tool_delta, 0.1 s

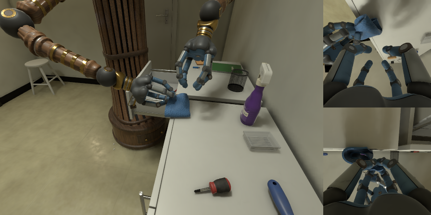R 38 375 587, 93 37 0, 26 -65 71, 6, tips 0 -11 180, 10 -1 180, -2 15 177, -18 3 180. L 110 280 541, -27 78 -56, 87 45 20, 50, tips 0 35 179, 35 0 179, 0 -35 179, -35 0 179. Camera 1223, 0 59 81, 100 1 0

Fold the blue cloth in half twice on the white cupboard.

R484494498499503499494t500518489i478501485m502480489r526497485 L500500500500500500501t500500500i500500499m500499500r499500500
